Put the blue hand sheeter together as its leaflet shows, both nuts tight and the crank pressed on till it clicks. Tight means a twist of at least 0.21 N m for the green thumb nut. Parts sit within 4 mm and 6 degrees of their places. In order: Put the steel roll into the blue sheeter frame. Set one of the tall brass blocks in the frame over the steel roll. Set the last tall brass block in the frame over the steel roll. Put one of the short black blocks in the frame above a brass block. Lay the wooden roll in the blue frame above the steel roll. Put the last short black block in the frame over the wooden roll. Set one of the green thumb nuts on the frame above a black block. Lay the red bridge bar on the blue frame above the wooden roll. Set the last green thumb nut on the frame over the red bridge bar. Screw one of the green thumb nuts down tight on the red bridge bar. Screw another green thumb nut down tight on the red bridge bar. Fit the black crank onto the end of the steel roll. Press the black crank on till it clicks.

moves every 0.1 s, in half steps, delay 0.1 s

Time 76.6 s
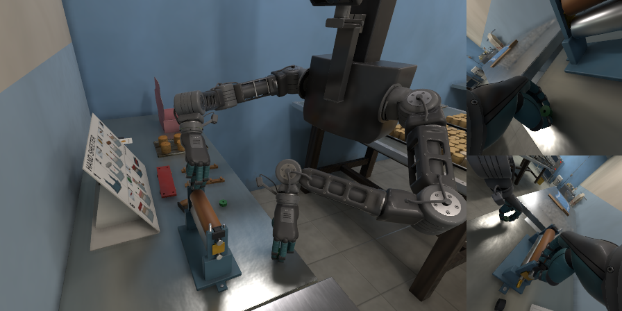C528 R477603400482598493540501409014t514533624i524562625m506562625r490543556e493571510 L535642377501600499513500599019t515469624i524435625m506436625r490460563e624597369

Rt501512496i499494498m500493497 L497486494t502475491i498513496m499513495r500500497e499488493
Rt500501500i500499500m500499500 L490460484501502501500e494478489
Rt500498500i500502500m500502500 L480436472r500500497e489468486
Rt500496500i500504500m500504500 L473424459500504500500t501483495i499509498m500509497
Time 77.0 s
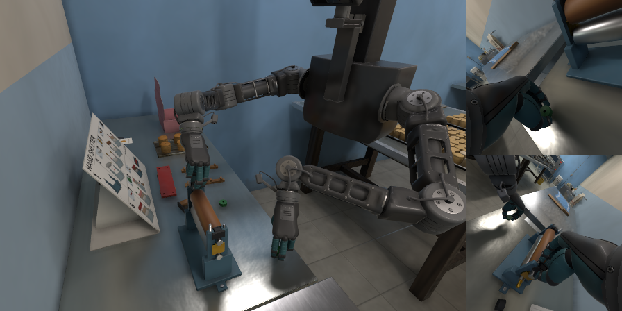C528 R477603400482598493540501409017t515531625i524563625m506563626r490543556e493571510 L533635374500600500514500599019t515469624i524435625m506436625r490460560e623593368

R501490504t500500499i500502500m500502500 L469418452500504500500t501484495i499508498m500508497r500499497
R501468507501504499500t500498500i500503500m500503500e494478503 L468418447500504500500t501485496
R505458520499512499500t500486500i500515500m500513500r500498504 L466418449500504500500t501486496i499507498m500508497r500499498
R508474545499524499500t500474500i500525500m500524499r500497506 L466418449500506500500m500507497r500499499
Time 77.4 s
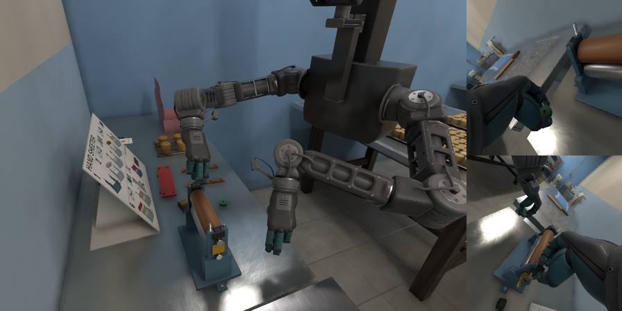C528 R478598402483598494537501407027t514527624i524569625m506569626r490542556e492568513 L526618363501600500517500599020t515470624i524435625m506436626r490459557e618586365

R512494564499534496500i500520500r500497507 L466416449t501487496r500499499
R512502569497538494500m500512500r500499506 L469418449500504500500i499506498r500499499
R507502561497534494500 L468418447499504501500r500499499e472450497
R498504547499528496500m500501500r500501503 L466418449499506501500
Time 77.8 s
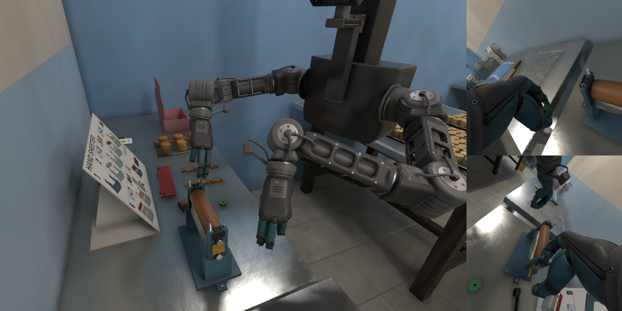C528 R480597416484599496513498401069t514505624i524589625m506589626r490540564e488569528 L519601352501600500520500598020t515470624i524435625m506436625r490457556e612577365

R493508535500524497500 L473434459t501485496i498507498
R491510531500522497500 L487468479t501484495m500508497
R487512535499522496500
R483516539499526496500 L501502501i499508498
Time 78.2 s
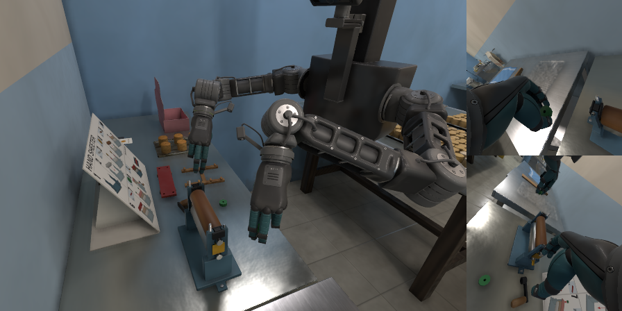C528 R478599423486599498496498400070t514504624i524589625m506590625r490540566e488570536 L516592347501600500522500598020t515470624i523435625m506436625r490457555e609572365

R474522542497532497500
R467526544497534497500
R461528544499534496500
R459532544499536496500e504502535
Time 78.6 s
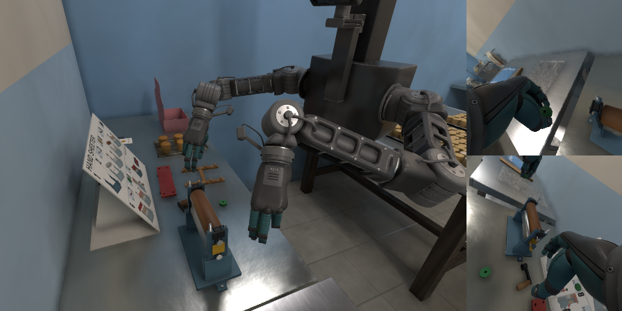C528 R472604432488599500472496404070t514504624i524589625m506590625r490540566e489572545 L516592347500600500522500598019t515470624i524435625m506436625r490457555e609572365

R457532542499536496500
R456534543499538496500
R454534545499538496500
R456534543497536497500
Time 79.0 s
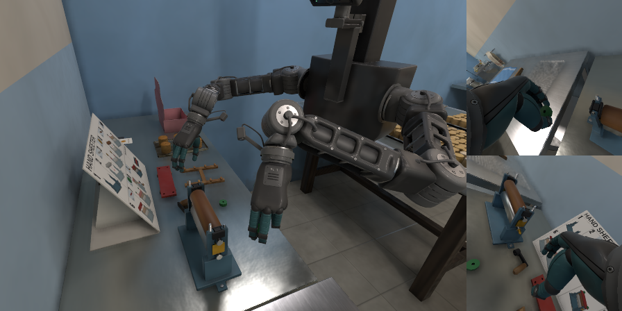C528 R461612442492600501444497417070t514504624i524589625m506590625r490540566e490573552 L516593347500600499522500598019t515470624i524435625m506436625r490457555e609572365

R454534542497536497500
R454534542497538497500
R454534545499538496500
R456534543499536496500
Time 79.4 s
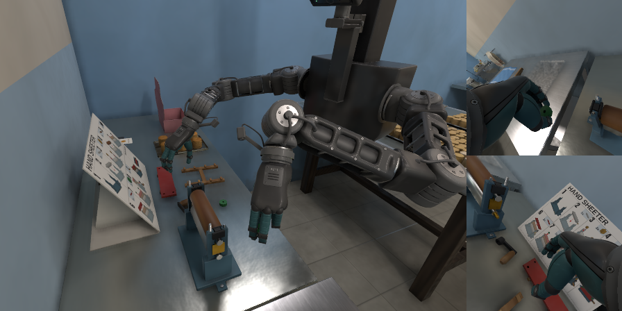C528 R453618450495600501426497432070t514504624i524589625m506590625r490540566e492575556 L516593347500600499522500598019t515470624i524435625m506436625r490457555e609572365

R456534543499536496500
R456534543497538497500e504502513
R456532543497536497500
R459530541497534497500
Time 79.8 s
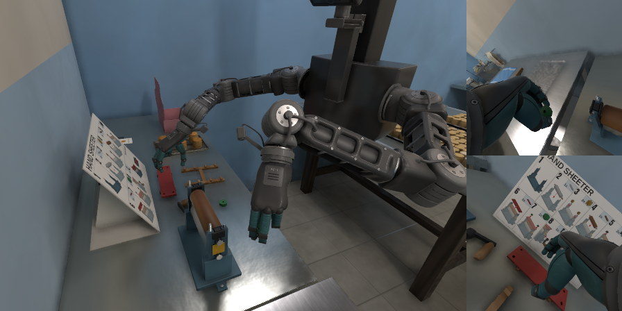C528 R444625459498600500411498454070t514504624i524589625m506590625r490540566e493576559 L516592347500600499522500598019t515470624i524435625m506436625r490457555e609572365

R467526532499528496500
R481514518499516499500
R493506507500506500500 Lt500485496
hold
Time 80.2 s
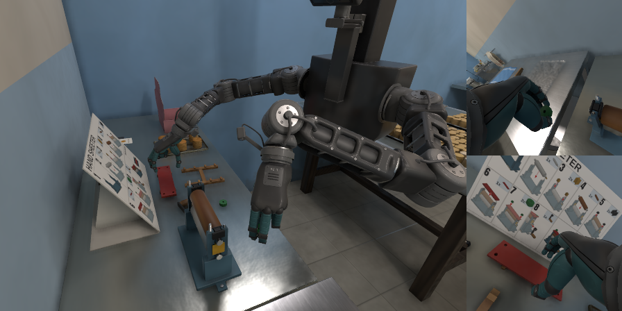C528 R440629464499600500406499467070t514504624i524589625m506590625r490540566e493577560 L516593347500600499522500598019t515470624i524435625m506436625r490457555e609572365

hold
hold
R497518491
R493536484501500499500
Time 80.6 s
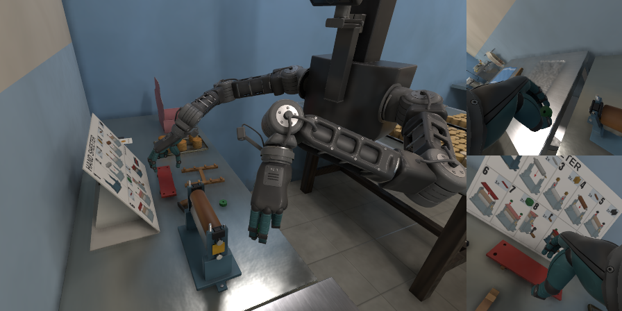C528 R439631463499600500406499467070t514504624i524589625m506590625r490540566e493578559 L516593347500600499522500598020t514470624i524436625m506436625r490457555e609572365

R492546483
R493542484 Lt501486496i499506498m500507497
R494536491500502500500
R497530497t501508500i500494500m500494500
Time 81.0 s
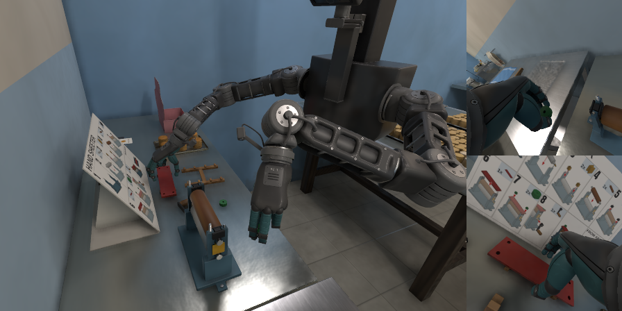C528 R438639460500600501406500467070t514504624i524589625m506590625r490540566e493581555 L516593347500600499522500598020t514471624i524436625m506436625r490457555e609572365

R499520499t501514500i500487500m500488500
R500512500t500514500m500488500 Lt502485495i499507498
R500506500t500512500i500488500m500488500
Rt500499500i500499500m500495500
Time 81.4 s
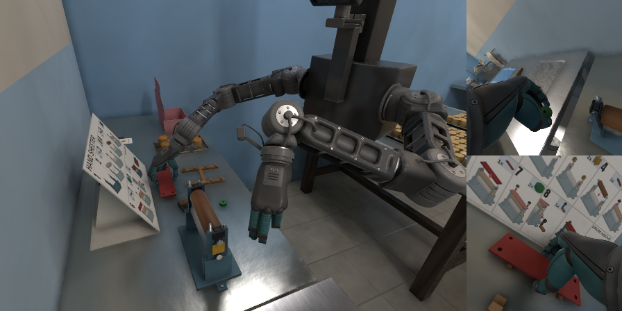C528 R438641460500600500405500468050t515513624i524578626m506578626r490540566e493582554 L516592347500600499522500598020t514470624i524436625m506436625r490457555e609572365

Rt501511499i499495499m500496499r500500499 Lt502483495i498508498m500508497
Rt502524496i499490498m500492497r500500497 Lt502482495i498509498m500509497
Rt503534492i498485497m499487496
Rr500500497
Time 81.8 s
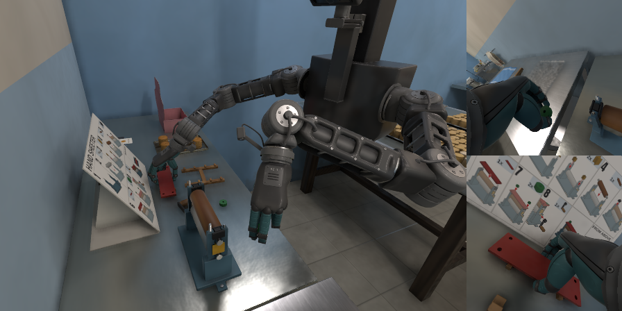C528 R438642460500600501405500468049t515514624i524578625m507578625r490540564e493583554 L516593347500600499522500598019t515470624i524435625m506436625r490457555e609572365

R500496500t502533492i499483497m499485496r500500497 L503498494t502483495
R500470500i499483497 L517490469t502485496i499508498m500508497
R503440497r500500497e493476504 L532482438
R517418480e490470496 L542478420t501486496m500507497
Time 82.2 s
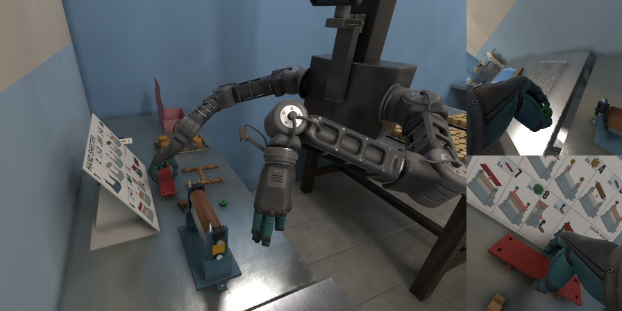C528 R438636460500600501405500468048t515515624i524578625m506578625r490541560e493580555 L519591341501600500522500598020t515471624i524436626m506436626r490457555e612571364

R534412464500498500500r500501497e489474483 L542476420i499507497
R553416448e489480472 L543476421t501487497i499507498
R561420443500498500500 L539480425m500506498
R564422440t503533492r500501498 L526486452t501486496
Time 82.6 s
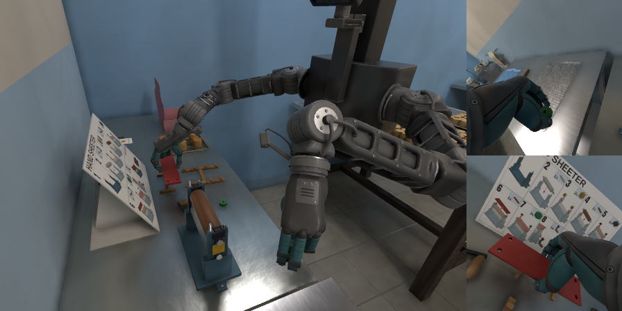C528 R450617450500600500406500466048t514515624i524577625m506578625r490542558e490576549 L528586323501600500522500598020t515471625i524436625m507436625r490457555e619568360

R561422440500498500500
R560424441
R561424440501498499500 Lt501488497i498506498
R563426438e495470435
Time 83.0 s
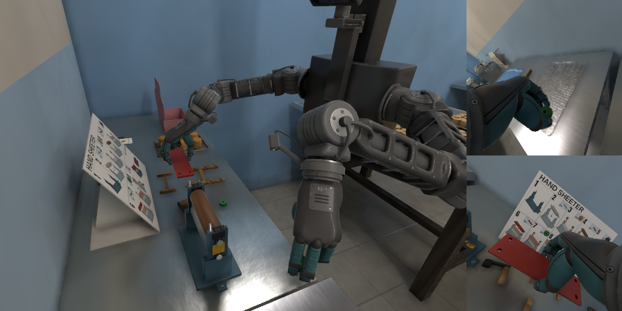C528 R461603439500600501406500466048t515515624i524578625m506578625r490542556e489573537 L529586322500600500522500598020t515471624i524436625m507436626r490457555e620568360

R561428437500496500500
R554438433 L499500499
R550450425
R543464415500498500500
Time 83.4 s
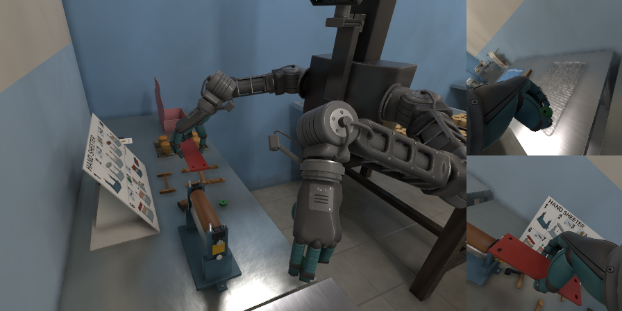C528 R472591425500600501407500464048t515515624i524578625m506578625r490542556e489567522 L529586322501600500522500598020t515471625i523435625m507436626r490457555e620567360

R538478407 Lt501486496i499507498m499507497
R531494400500498500500e529478407
R526504393500498500500
R524508390 Lt502485496i499508498m500507497
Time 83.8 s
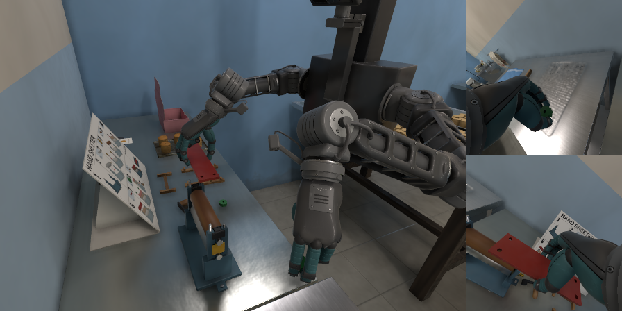C528 R480589401500600501407501463048t515515624i524578625m506578625r490542556e495563502 L529586322501600500522500598020t515471625i523435625m506437625r490457555e620568360

R524510390500498500500
R521510393 Lt502484495
R519510403499498501500e567472417
R512506435e547472448
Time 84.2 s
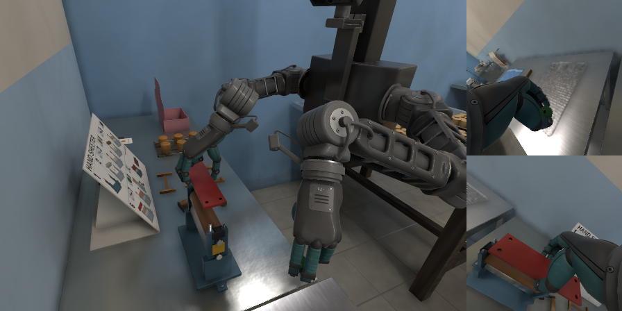C528 R484591382500600502408501462048t515515624i524578625m506578625r490542556e509559481 L529586322501600500522500598020t515470624i524435625m506437625r490457555e620568360

R503500469e521482479 Lt501485496
Re503494497 Lt500487497i499507498m500506498
R499500499
hold
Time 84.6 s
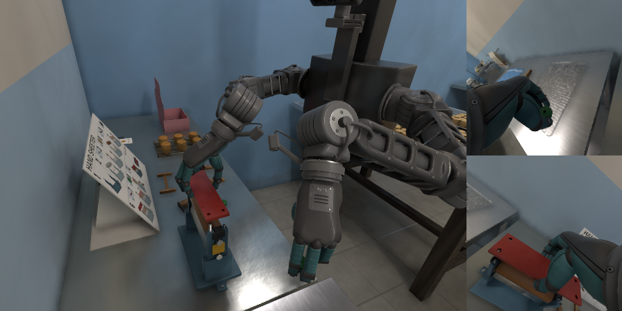C528 R485591378500600501408500461048t515515624i524578625m506578625r490542556e512557478 L529586322500600500522500598020t514471625i524436625m506436625r490457555e620567360

Lt501487497
hold
Lt501489497i499506498
R500500500 L500500500t501490497i499505498m500505498
R501508501497500500500
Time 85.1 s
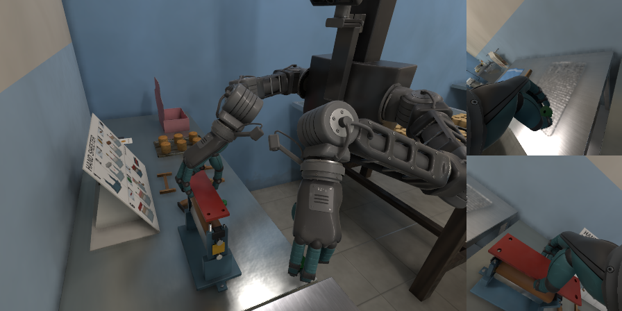C528 R485591378500600501408500461048t515515624i524578625m506578625r490542556e512557478 L529586322500600500522500598020t514471625i524436625m506436625r490457555e620567360

R503518503496500499500e487502510
R504524504497502497500e489498511 Lt502487497i499506499m500506498
R503522503e493498510 Lt502484495i499507498m500507497
R501518501t504533492r500501500 Li499508498
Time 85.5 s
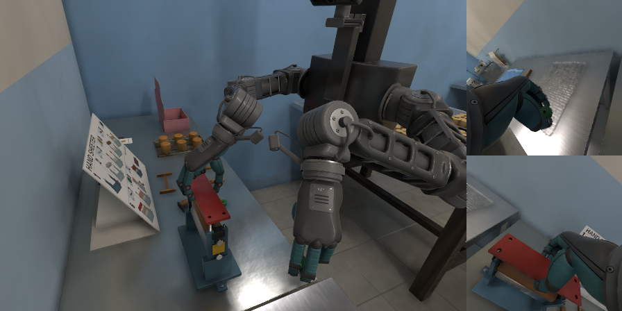C528 R486596379501600499407500462048t515515624i524578625m506578625r490542556e510557480 L529586322500600500522500598020t515471625i524435625m506436625r490457555e620567360

R500512500
R500510500 Lt501485496
R500508500
R500508500
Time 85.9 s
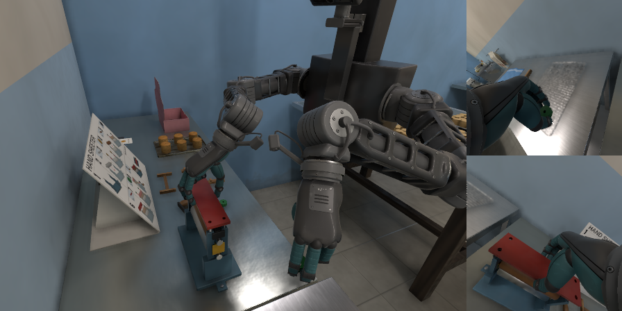C528 R486599379501600499407501462048t515515624i524578625m506578625r490543556e509558481 L529586322500600500522500598020t515470624i524436625m506436625r490457555e620567360

R500506500
R500504500
hold
hold
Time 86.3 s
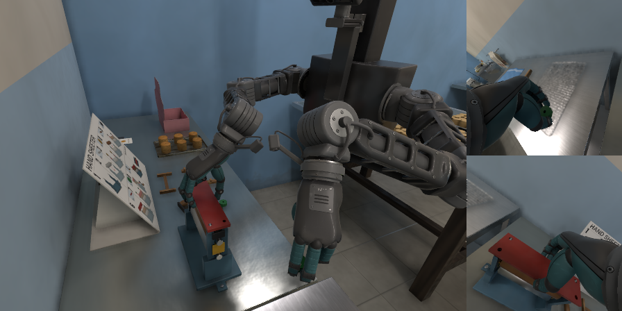C528 R486600379501600499407500462048t515515624i524578625m506578625r490543556e509559481 L529586322500600500522500598020t515471624i524436625m506436625r490457555e620567360

hold
R499504499t503531492i498484497
R499510499t502530493m500486497
R500514500i499485498m500487497
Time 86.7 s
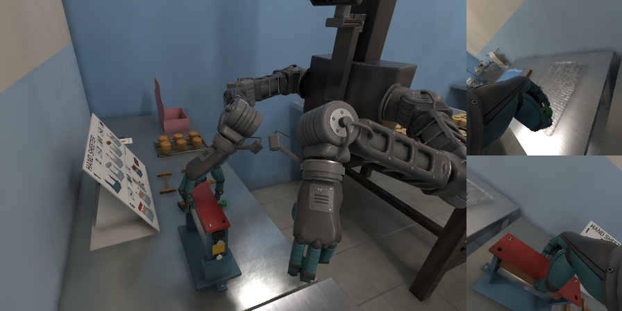C528 R486601379501600499407500462048t515515624i523578625m506578625r490543556e509560481 L529586322500600500522500598020t515471624i524436625m506436625r490457555e620567360

R500514500t502522496i499489499m500490498 Lt502486496
Rt501507499i500496499m500496499
R500502500t500499500i500501500m500501500
Rt500497500i500503500m500503500
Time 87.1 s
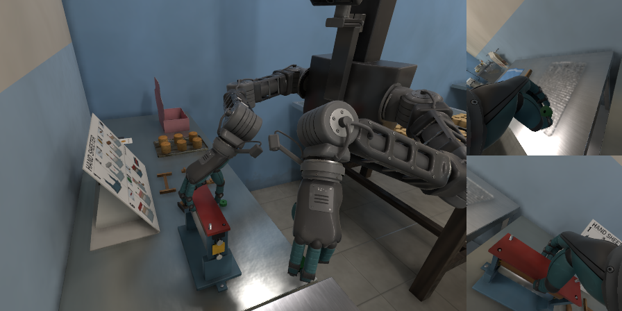C528 R486603379501600499407500462051t515513624i524579625m506579625r490543556e509561481 L529586322500600500522500598020t515471624i524436625m506437625r490457555e620567360

Rt500496500i500505500m500505500
Rt500490500i500512500m500511500r500498504
Rt500492500i500508500m500508500r500499505
Rt500496500i500504500r500499505
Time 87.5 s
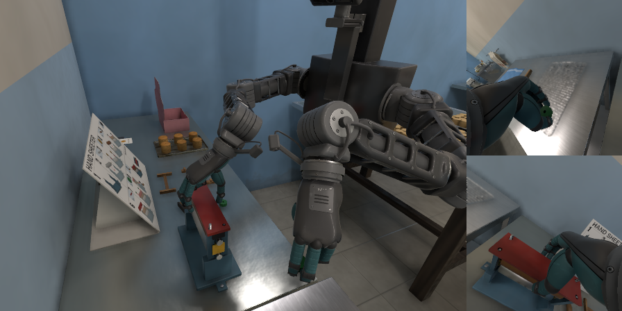C528 R486603379501600499407500462070t515504624i524589626m506589625r490542560e509561481 L529586322500600500522500598020t515471624i524436625m506437625r490457555e620567360

Rr500499506
hold
R499496501r500499504 L496500504
R500474506500492500500 L470504527
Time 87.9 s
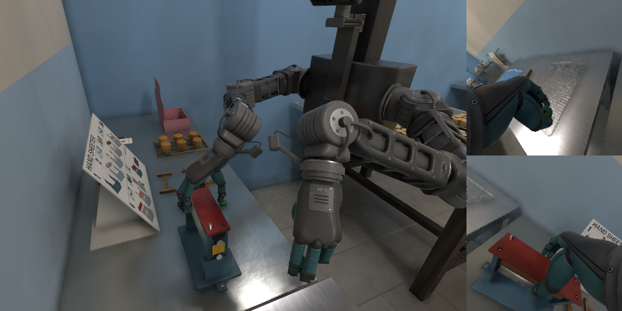C528 R486603379501600499407500462069t515505624i524588625m506589625r490541565e509561481 L528586322500600500522500598020t515471624i524436625m506437625r490457555e620567360

R501452513500484500500t500506500i500494500m500494500 L440510550
R503454523499478501500t500512500i500488500m500488500 L422512566
R503470528500476500500t500512500i500488500m500488500 L423510567e432494528
R505480531500474500500t500503500i500499500m500499500 L426512567e435490531
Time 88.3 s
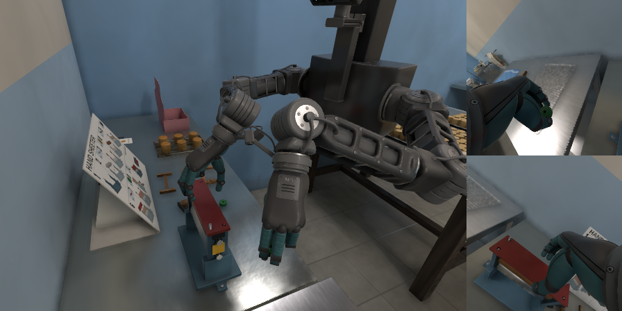C528 R486595383501600499414500450049t515514624i524578626m506579625r490540566e504559487 L515588334500600500522500598020t515471624i524436625m506437625r490457555e607568365

R505482531500474500500t501511499i500496500m500495499r500500498 L426512564
R505490537500472500500t500501500i500498500m500498500r500499500 L423512564500500500500
R505500542500472500500t500510499i500492499m500492499r500500499e467504555 L425512566m500506498
R508506548500470500500t499498500i500499500m500500501r500500501 L429512564
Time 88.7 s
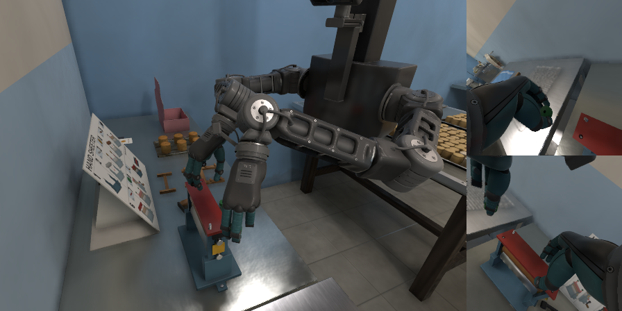C528 R487592390500600499425499433040t515520624i524575625m506575625r490540565e497559498 L499590348501600500522500598020t515471624i524436625m506437625r490457555e593566374

R508510551501468499500m500501500 L434510556
R508514557501466499500m500502500 L457508536
R508514559500464500500 L480502517
R509518561500462500500
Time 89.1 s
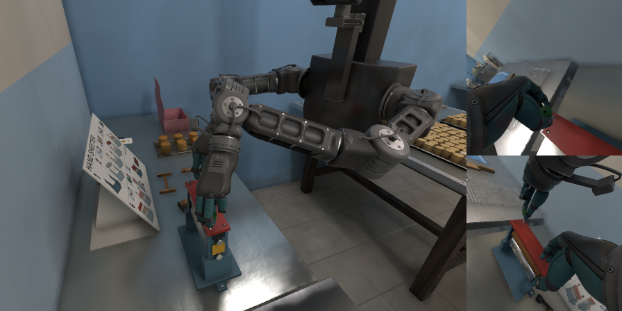C528 R489595402500600499444499417042t515518624i524575626m506575625r490540566e491563513 L490592356501600499522501598020t515471624i524436625m506436625r490457555e585565381

R509520561501462499500 L500500500
R509522558501464499500
R508524554500464500500
R508528548500464500500
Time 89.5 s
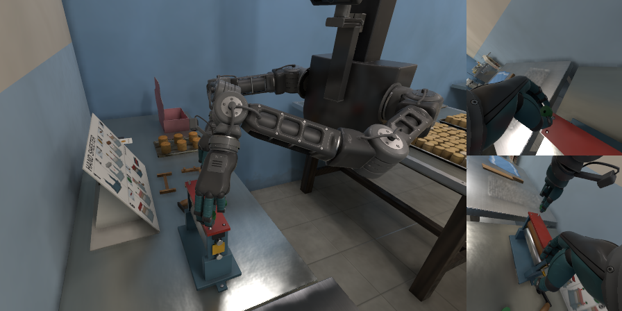C528 R491599414500600499468500405042t515518624i524575626m506575625r490540566e488567527 L490592356500600499522501598020t515471624i524436625m506436625r490457555e585565381

R505530542501466499500
R504528533501470499500
R503526523500476500500e500508525
R504524518500480500500e500504523 L500500500
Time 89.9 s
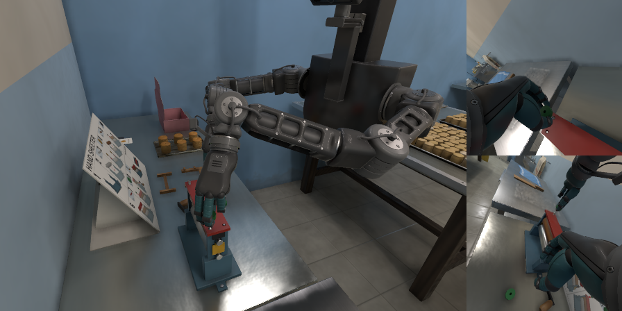C528 R492606422500600500491500400042t515518624i524575626m506575625r490540566e488570535 L490592356501600499522501598020t515471624i524436625m506436625r490457555e585565381

R503528520500480500500
R503538520501472499500
R501554521501464499500
R501562518500462500500
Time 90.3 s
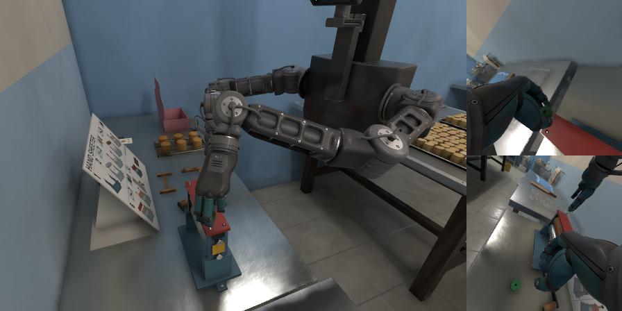C528 R493613426501600500509500400042t515518624i524575626m506575625r490540566e489573539 L490592356501600499522501598020t515471624i524436625m506436625r490457555e585565381

R501564516500462500500
R503562514500464500500
R503556511500468500500
R501538507501478501500
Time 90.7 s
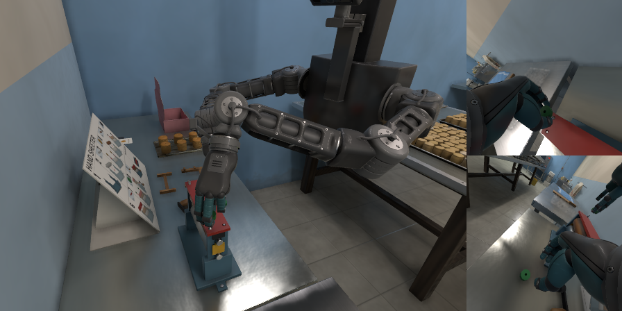C528 R494627429501600500537500407042t515518624i524575626m506575625r490540566e490579540 L490592356501600499522501598020t515471624i524436625m506436625r490457555e585565381

R500518503
R499504501500496500500
hold
hold
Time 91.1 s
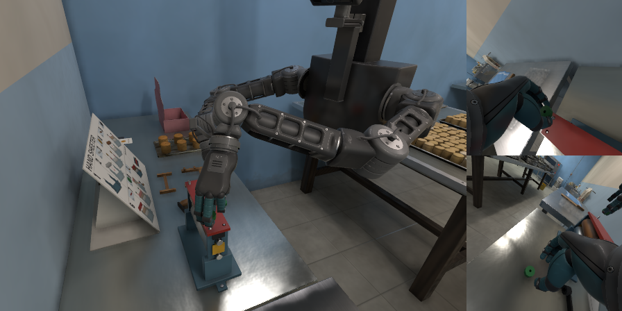C528 R493628429501600500539500408042t515518624i524575626m506575625r490540566e491580539 L490592356501600499522501598020t515471624i524436625m506436625r490457555e585565381

hold
R506520500 L499512501499500499500
R513540499 L500522503
R516550499500502500500e503512497 L501524504500500497500
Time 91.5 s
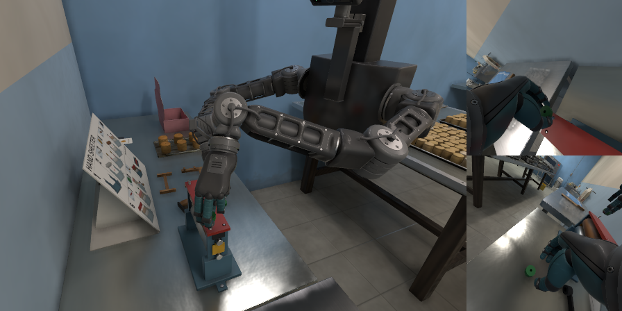C528 R495633429501600501539500408042t515518624i524575626m506575625r490540566e491582539 L490594357501600499522501598020t515471624i524436625m506436625r490457555e585566382

R511544497 L501518501
R504538499 L499514501
R503532500t500506500i500494500m500495500 L499512501
R501522501t500512500i500488500m500489500 L500508500
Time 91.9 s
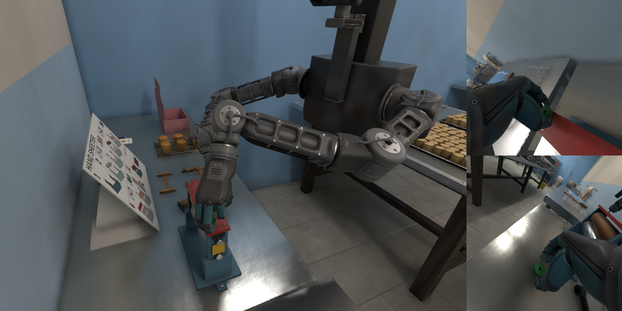C528 R496640429501600500538500408040t515519624i524574626m506575625r490540566e492584539 L490597357502600499522501598020t515471624i524436625m506436625r490457555e585567382

R500512500t500512500i500488500m500488500
Rt500509500i500494500m500495500
Rt500498500m500496500
Rt501508498i499494498m500497499r500500499
Rt502517495i499489497m499492497r500500497
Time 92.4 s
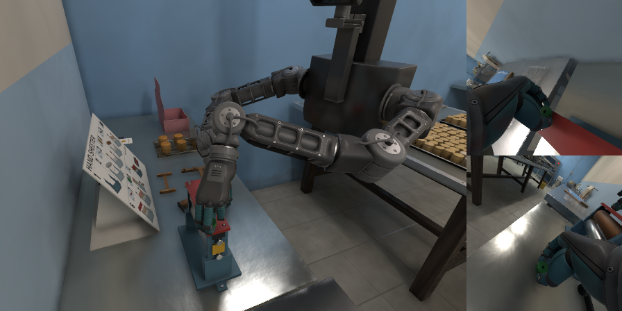C528 R496642429501600500538500408022t515528624i524564626m506564625r490540565e492585539 L490597357502600499522501598020t515471624i524436625m506436625r490457555e585568382

Rt503526491i498487495m499490495
Rr500500497 Lt501486497
R499496499t503525491i498486495m500489495r500500497
R497472491i498486496
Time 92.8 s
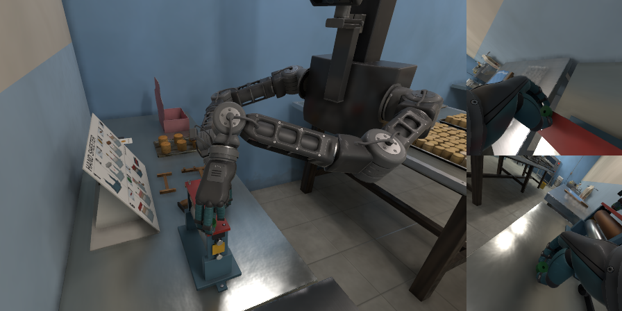C528 R496642429501600500538500408019t515530624i524563625m506564625r490540562e492585539 L490597357502600499522501598020t515471625i524436625m506436625r490457555e585568382

R496442482r500500497 Lt501487496
R492418469i497487496r500501497
R488410462t502523492m499489496 Lt500489497i498507498m500505498
R486406457t502522493i498488496m499490496r500501498 Li498506498
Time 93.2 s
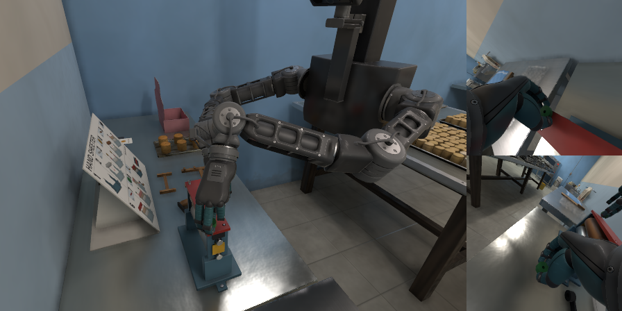C528 R494627423501600500538500408019t515529624i524563626m506564625r490541558e491580534 L490597357502600499522501598020t515471625i524436625m506436625r490457555e585568382

R488406459t502521493r500501498e492456452 Lt501488497i498507498
R486406457t503520493 Lm500506498
R486408457t503520494i498489497m500491497r500501499 Lt501487496i499508498
R485416459t503519494 Lt501486496
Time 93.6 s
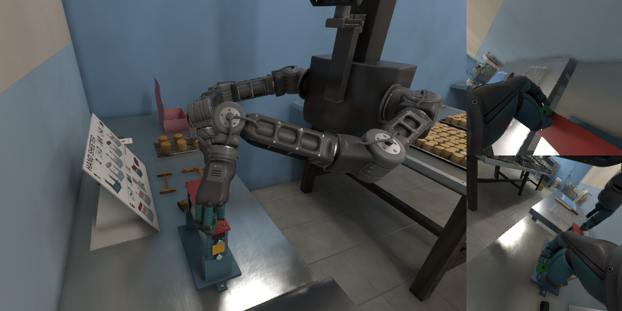C528 R491605413501600501538500408019t515529624i524563626m506564625r490542556e489571523 L490597357502600499522501598020t515471625i523435625m506436625r490457555e585568382

R479424459
R464434457t502518494
R448444453m500492497
R433464451t502517495i498490497
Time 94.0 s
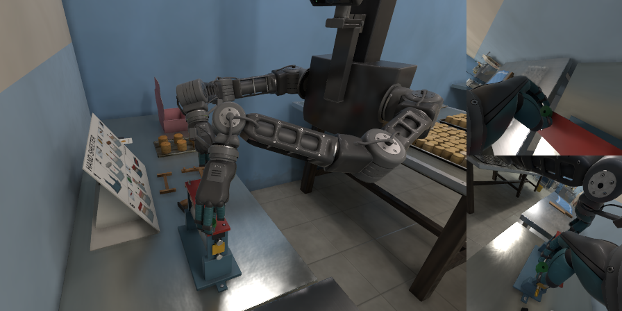C528 R484593405501600501538500408019t515529624i524563626m506564625r490543556e492564511 L490597357502600499522501598020t515471624i524435625m506436625r490457555e585568382

R428484456t502516495
R448496473
R475498488
hold
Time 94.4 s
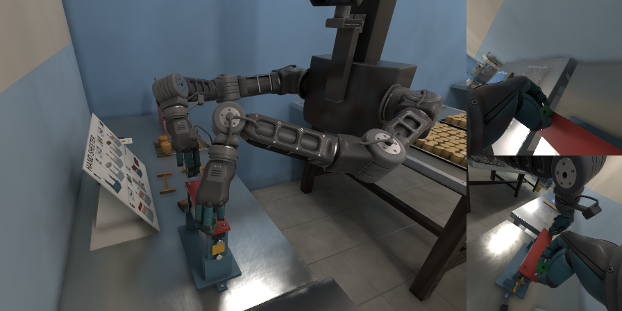C528 R474591399501600501539500408020t515529624i524563626m506564625r490543556e496560500 L490597357502600499522501598020t515471624i524436625m506436625r490457555e585568382

hold
R500500500499502501500t502518495 Lm500507497
hold
hold
